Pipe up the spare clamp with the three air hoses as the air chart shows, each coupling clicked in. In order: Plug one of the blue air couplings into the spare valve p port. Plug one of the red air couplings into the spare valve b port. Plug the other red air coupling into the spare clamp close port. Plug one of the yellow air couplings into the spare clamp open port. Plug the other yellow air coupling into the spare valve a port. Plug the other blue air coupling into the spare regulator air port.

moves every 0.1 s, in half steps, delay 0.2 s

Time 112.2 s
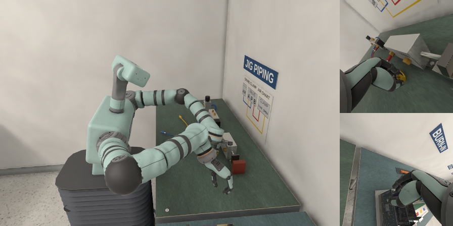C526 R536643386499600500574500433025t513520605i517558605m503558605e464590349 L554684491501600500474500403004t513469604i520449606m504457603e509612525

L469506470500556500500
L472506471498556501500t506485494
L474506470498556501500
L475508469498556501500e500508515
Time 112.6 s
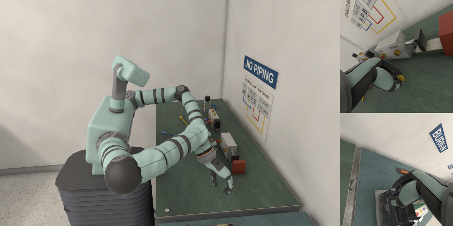C526 R535643386499600500574500433025t513520605i517558605m503558605e464590349 L546686484501600500436501423004t512469603i520449606m504457603e509609529

L475510469498556501500t506485494i496516493e501512517
L476510465500556500500e501512513
L476512460500552500500t504487495i497515494m500497502
L477514453498542501500t503490497i500513496m500493504
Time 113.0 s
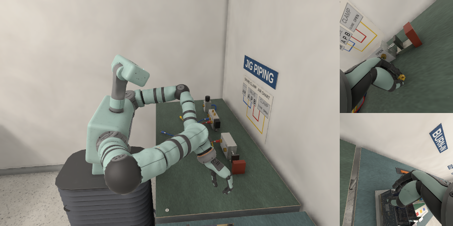C526 R535643386500600500574500433025t513520605i517558605m503558605e464590349 L541688477501600500409501458004t514469604i520448606m504459601e509608532

L475514450498530501500i500515495
L480512456498516501500t497497499i500505499m500499501
L485514465t497499500i500504499m500498502e500512465
L492510482t497497499i500504499m500499501e499504474
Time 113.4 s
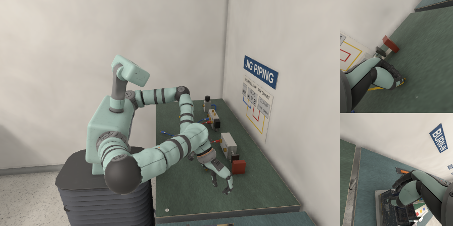C526 R535643386500600500574500433025t513520605i517558605m503558605e464590349 L536691466501600500401501490000t517464602i517455604m504457602e509611529

L498500495t499495499i500505498m500500501e500504489
Lt499494498i500506498
Lt500493497i500507497m500502499
L497496503t500492497i500508497m500502499
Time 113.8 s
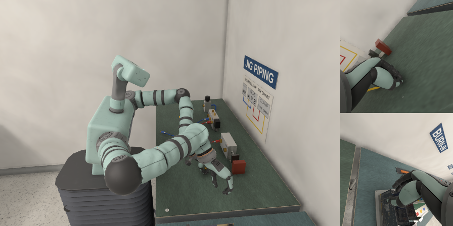C526 R536643386499600500574500433025t513520605i517558605m503558605e465590349 L534694461500600500400500492000t514465603i517456605m504456603e509612524

Lt499501502i500502501m499502502
Lt499510502i500492501m499490502
Lt499515501i500486500m500485501
L499494503i500487499m500486500
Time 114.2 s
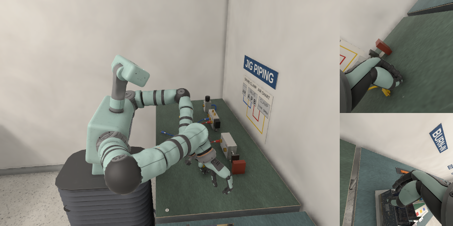C526 R535643386500600500574500433025t513520605i517558605m503558605e464590349 L534693461500600500400500492000t514464603i518456605m504457604e509612524

hold
L498492501t500504500
L498490501
L498480501
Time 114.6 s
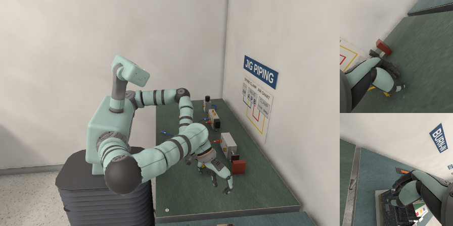C526 R535643386500600500574500433025t513520605i517558605m503558605e464590349 L534693461500600500400500492022t513478604i518443605m503443605e509611524

L496462502
L496446502
L498434501
L497440503
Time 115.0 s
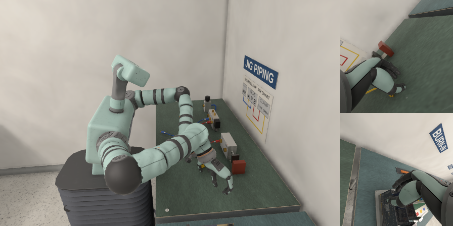C526 R536643386499600500574500433025t513520605i517558605m503558605e465590349 L534689461500600500400500492025t513479604i518442605m503442605e509608525

L497458503
L499474503
hold
hold
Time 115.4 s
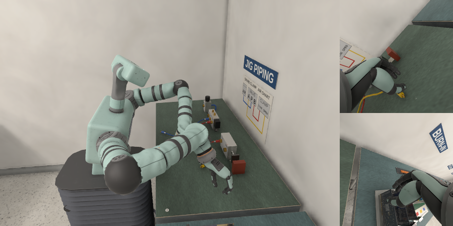C526 R535643386500600500574500433025t513520605i517558605m503558605e465590349 L534677461500600499400500492025t513479604i518442605m503442605e507600527

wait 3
L497498503
hold
L497496503
hold
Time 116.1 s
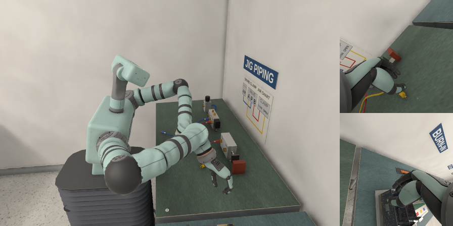C526 R535643386500600500574500433025t513520605i517558605m503558605e465590349 L534676461500600500400500492025t513479604i518442605m503442605e507599527

hold
L497498519500526500500
L496498535499554498500
L496498535499564498500
L498498529500566500500
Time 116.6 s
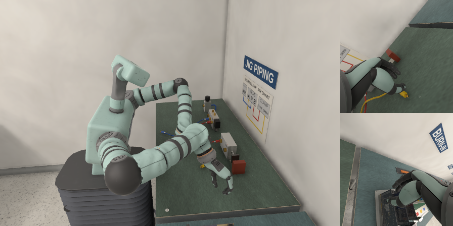C526 R535643386500600500574500433025t513520605i517558605m503558605e465590349 L534676464500600500400500506025t513479604i518442605m503442605e507599531

L498496525500566500500
L497496523500566500500
L496498526500564500500
L497498528500558500500
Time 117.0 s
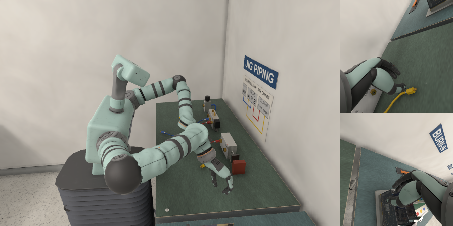C526 R535643386500600500574500433025t513520605i517558605m503558605e464590349 L533676470501600500416501554025t513479604i518442605m503442605e505600548

L499496518500534500500
L499496507
hold
hold
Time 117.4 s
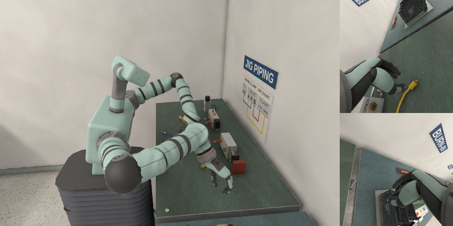C526 R535643386500600500574500433025t513520605i517558605m503558605e464590349 L533676474501600500439501579025t513479604i518442605m503442605e502599557

L500526500497502517500t500501500i500499500m500499500
L504554500492504532500
L506558499491504533500m500499500
L504550500492504530500
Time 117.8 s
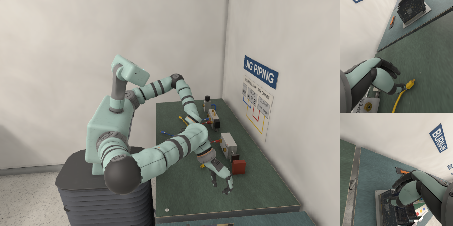C526 R535643386500600500574500433025t513520605i517558605m503558605e464590349 L533680474492600498439496580026t513480604i518442605m503442605e503600557

L498542501493504518500
L496532500
L496516502
L496502502
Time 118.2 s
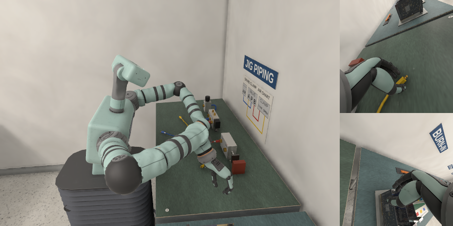C526 R536643386499600500574500433025t513520605i517558605m503558605e464590349 L534691474474596494443490582027t513480604i518441605m503441605e505612555

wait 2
Lt500498500i500502500m500502500
Lt500496500i500504500m500504500
hold
Lt500496500i500504500m500504500
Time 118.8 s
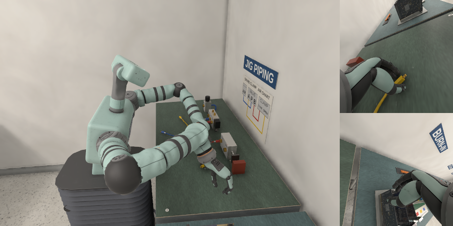C526 R535643386499600500574500433025t513520605i517558605m503558605e464590349 L534693474475597493443491582026t513480604i518441605m503441605e506613555

Lt500497500i500504500m500504500
Lt500497500i500504500m500504500
Lt500497500i500504500m500504500
Lt500497500i500504500m500504500
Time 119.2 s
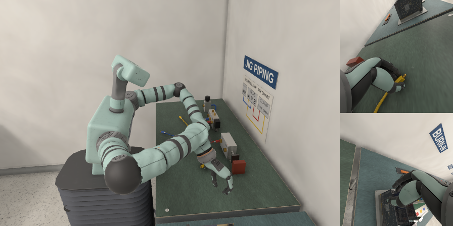C526 R535643386500600500574500433025t513520605i517558605m503558605e464590349 L534693474475596493443491582017t513475604i518446605m503445605e506613555

Lt500501500i499500500m500504500
Lt500499500i499501500m500499500
Lt500493498i499504498m500500499
Lt501487496i500508497m500502499
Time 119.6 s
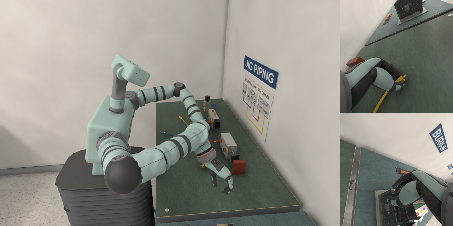C526 R535643386500600500574500433025t513520605i517558605m503558605e464590349 L534693474475596493443491582013t513475605i518449606m503449605e506613555

L498494501t501484495i500510497m500504499
L498484501t501486495
L496474502503498497500m500504498
L494468501507498477500m500505498
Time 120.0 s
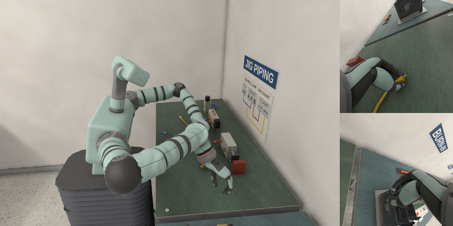C526 R535643386500600500574500433025t513520605i517558605m503558605e464590349 L534693474474596493443490582011t513472604i518450605m503449605e506613555

L492464501512498458500t502487496e495438485
L491456500509498461500e493458494
L495452498e492468501
L498464501500500496500e494474496
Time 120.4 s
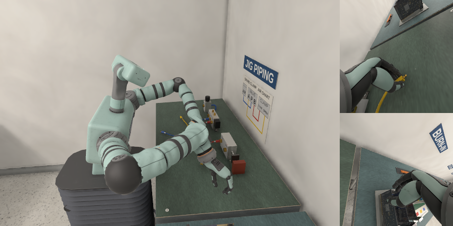C526 R535643386499600500574500433025t513520605i517558605m503558605e464590349 L534687474491600498441496581010t513472604i518450605m503450605e505603554

L499484503
hold
hold
hold
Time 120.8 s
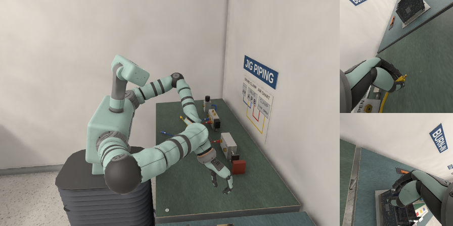C526 R535643386499600500574500433025t513520605i517558605m503558605e464590349 L534680474499600500440500580010t513473604i518451605m503450605e503598554

L505492511502478499500
L512490521501454497500
L512490523501444497500
L511490519500444500500
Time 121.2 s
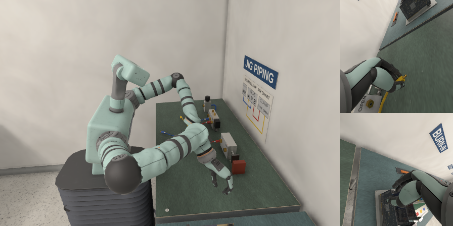C526 R535643386499600500574500433025t513520605i517558605m503558605e464590349 L535679475500600500431499573010t513473604i518451605m503450605e503598555

L512492517500444500500
L509494516500444500500
L509494516502444499500
L509494516502444499500
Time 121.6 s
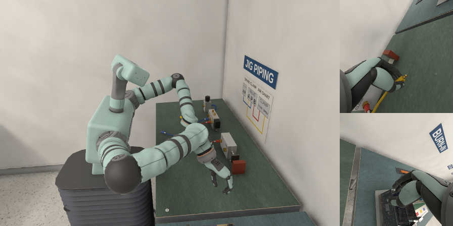C526 R535643386500600500574500433025t513520605i517558605m503558605e464590349 L538678479500600500407500536010t513473604i518451605m503450605e503599554

L507496515499444498500
L507496515499444498500
L509496516502444499500
L508498514503446501500
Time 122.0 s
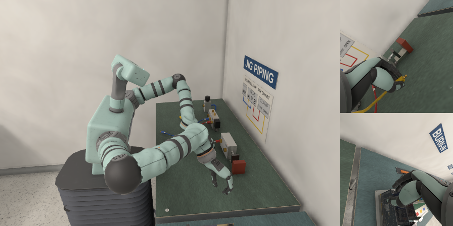C526 R535643386500600500574500433025t513520605i517558605m503558605e464590349 L540677483500600499400500494010t513473604i518451605m503450605e505597547

L507500515500446500500
L507500515500444500500
L508500514502444499500
L508500514502444499500
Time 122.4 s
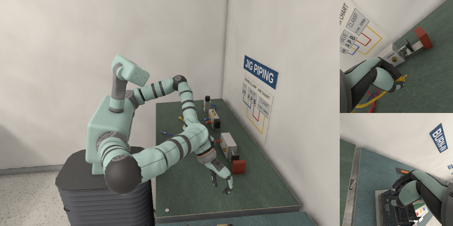C526 R535643386500600500574500433025t513520605i517558605m503558605e464590349 L543678486500600500412500453010t513473604i518451605m503450605e506597539

L508502514500444500500
L507504516500446500500
L509504516500446500500
L511504515500444500500
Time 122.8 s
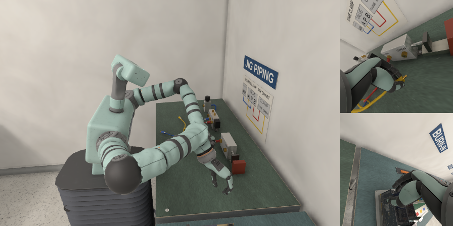C526 R535643386500600500574500433025t513520605i517558605m503558605e464590349 L545679488500600500440500420010t513473604i518451605m503450605e507599532

L511506515502444499500
L514506516502446499500
L517506514499446498500
L524506514499452498500
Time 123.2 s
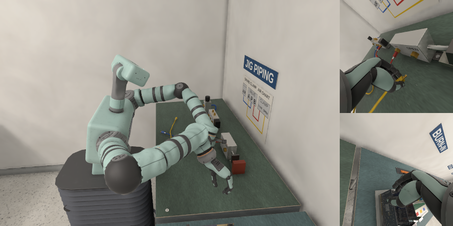C526 R535643386500600500574500433025t513520605i517558605m503558605e464590349 L548680492500600501480501402010t513473604i518451605m503450605e508604526

L531504510499472498500
L534504507t503486495
L521500504
L505498502500500500500
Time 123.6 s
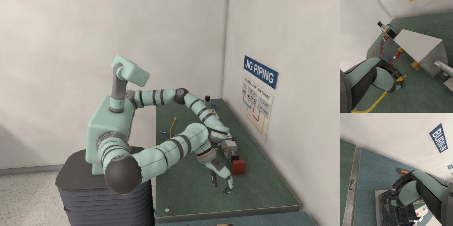C526 R536643386500600500574500433025t513520605i517558605m503558605e464590349 L554682494500600500509500400010t513473604i518451605m503450605e508610520

hold
hold
L504494505
L513494505
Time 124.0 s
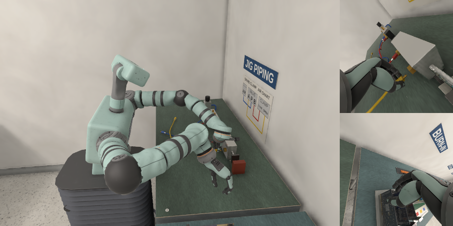C526 R535643386500600500574500433025t513520605i517558605m503558605e464590349 L556683494500600500509500400010t513473604i518451605m503450605e508612518

L511496504
L506496504
L503496503
L501498502
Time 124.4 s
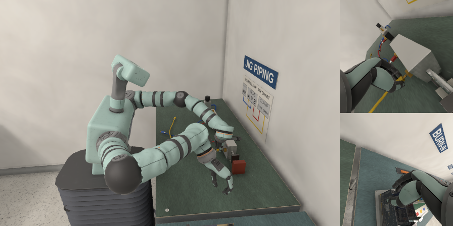C526 R536643386499600500574500433025t513520605i517558605m503558605e464590349 L559682494500600500509500400010t513473604i518451605m503450605e508613517

L501498502
L501496502
L501496502
hold
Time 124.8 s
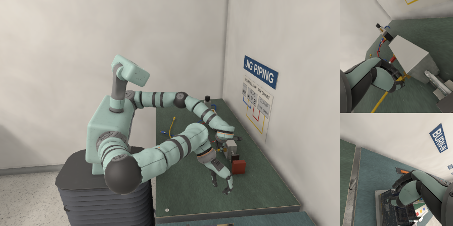C526 R535643386500600500574500433025t513520605i517558605m503558605e464590349 L560682494500600500509500400010t513473604i518451605m503450605e508614516

hold
L491498504
L484496503
L486496502
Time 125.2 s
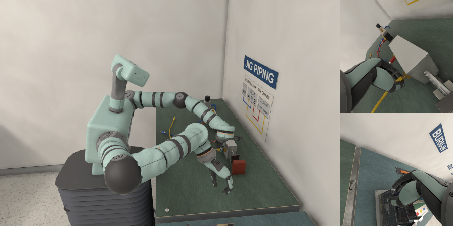C526 R535643386500600500574500433025t513520605i517558605m503558605e465590349 L560682494500600500509500400010t513473604i518451605m503450605e508614515

L492496501
hold
hold
L500496500
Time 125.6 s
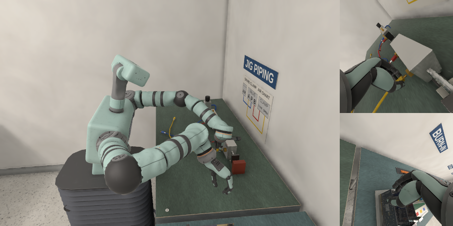C526 R535643386500600500574500433025t513520605i517558605m503558605e464590349 L558682494500600500509500400010t513473604i518451605m503450605e508612517

L504494498
L504494500
L503496501
L503498503
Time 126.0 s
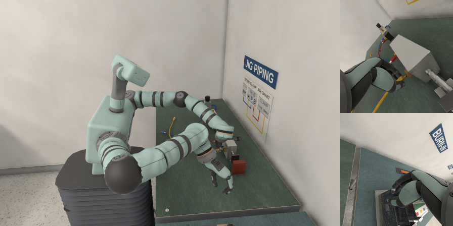C526 R535643386499600500574500433025t513520605i517558605m503558605e464590349 L559682494500600500509500400010t513473604i518451605m503450605e508613516

L502498504
L502496504
hold
hold
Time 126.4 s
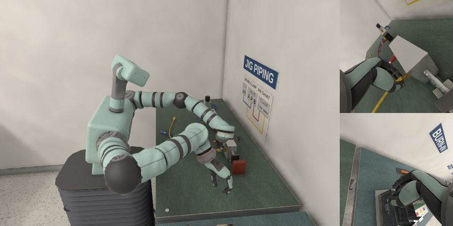C526 R535643386500600500574500433025t513520605i517558605m503558605e464590349 L560682494500600500509500400010t513472604i518451605m503450605e508614515

L490498502
L483496501
hold
L493496503
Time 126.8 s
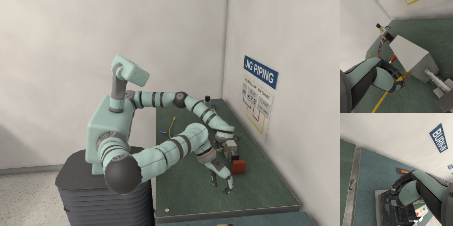C526 R536643386499600500574500433025t513520605i517558605m503558605e465590349 L559682494500600500509500400010t513473604i518451605m503450605e508613515

L495496502
hold
Lm501505498
L502500504
L504502505
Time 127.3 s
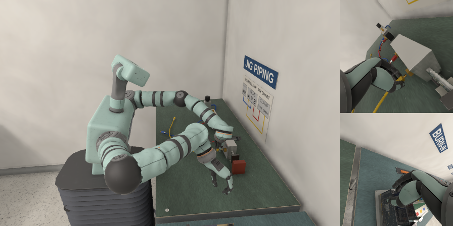C526 R535643386500600500574500433025t513520605i517558605m503558605e464590349 L558682494500600500509500400010t513473604i518451605m503450605e508612516

L503500503
L502498504
L502496504
L502496504
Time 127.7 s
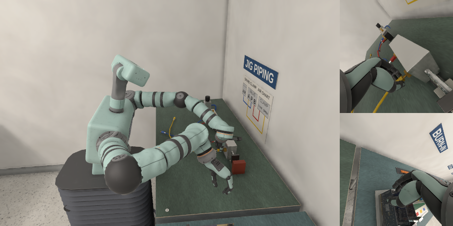C526 R535643386499600500574500433025t513520605i517558605m503558605e464590349 L560682494500600500509500400010t514473604i518451605m504450605e508613515

hold
hold
L501498502
hold
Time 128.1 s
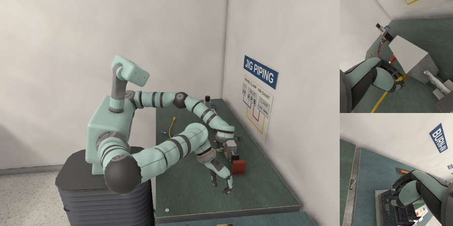C526 R535643386500600500574500433025t513520605i517558605m503558605e464590349 L560682494500600500509500400010t513473604i518451605m504450605e508614515

hold
hold
hold
L501498502
L503498503
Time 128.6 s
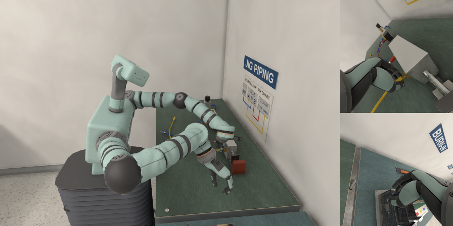C526 R535643386500600500574500433025t513520605i517558605m503558605e465590349 L560682494500600500509500400010t513472604i518451605m504450605e508614515

hold
Lt505487496i499509496m500505497
hold
hold
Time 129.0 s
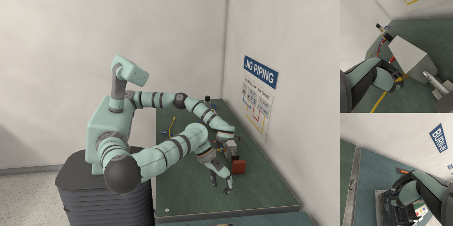C526 R535643386500600500574500433025t513520605i517558605m503558605e465590349 L561682494500600500509500400010t512472604i518451605m504450605e508614514

L493496503
L486496502e504500514
L485498500
L488496503
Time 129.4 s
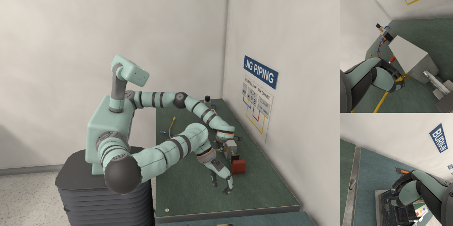C526 R536643386499600500574500433025t513520605i517558605m503558605e465590349 L560682494500600500508500400010t514473604i517451605m504451604e508614515

L492494501t503485495i500508497m500503499
hold
hold
hold
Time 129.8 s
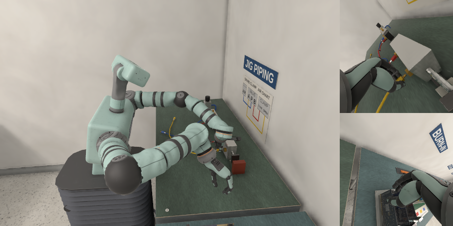C526 R535643386500600500574500433025t513520605i517558605m503558605e464590349 L558682494500600500509500400009t514473604i517451605m504451604e508613517

L502498504
L505498502498500501500
L503498503
L503498503
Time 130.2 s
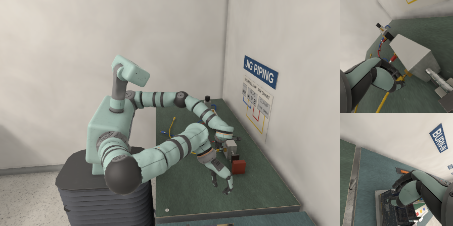C526 R535643386499600500574500433025t513520605i517558605m503558605e464590349 L559682494500600500509500400009t514473604i518451605m504451604e508613517

hold
L501496502t502486496
hold
hold
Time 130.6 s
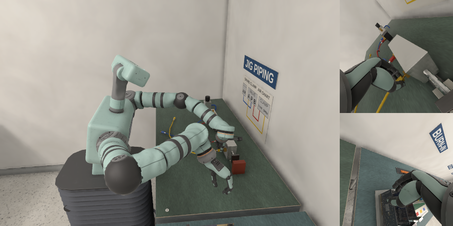C526 R535643386500600500574500433025t513520605i517558605m503558605e464590349 L560683494499600499509500400009t514473604i518451605m504451604e508614516

hold
L492498501
L484496503
L486496502
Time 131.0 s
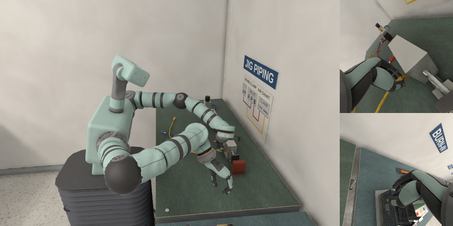C526 R535643386500600500574500433025t513520605i517558605m503558605e464590349 L560683494500600499509500400009t514473605i517451605m504451604e508615515

hold
hold
hold
L503496503
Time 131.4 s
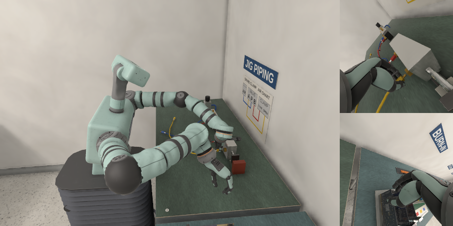C526 R535643386500600500574500433025t513520605i517558605m503558605e464590349 L559683494500600499508500400009t514473605i518451605m504451604e508613517

L506496504502500499500
L505498502
L503498501t502486495m500503499
L502496504
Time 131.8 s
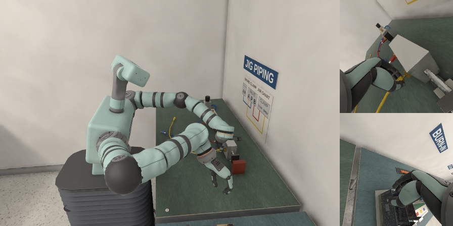C526 R535643386500600500574500433025t513520605i517558605m503558605e464590349 L560682494500600500509500400009t514473605i518451605m504451604e508614516

L503496503
hold
hold
L492498501
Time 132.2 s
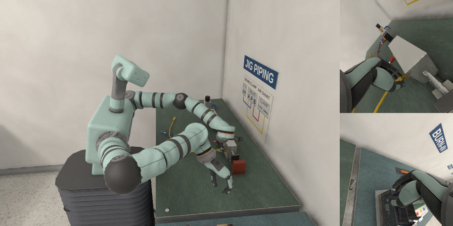C526 R535643386500600500574500433025t513520605i517558605m503558605e464590349 L561682494500600500509500400009t512472604i517451605m504451604e508615515

L486498502
L487498501
hold
hold
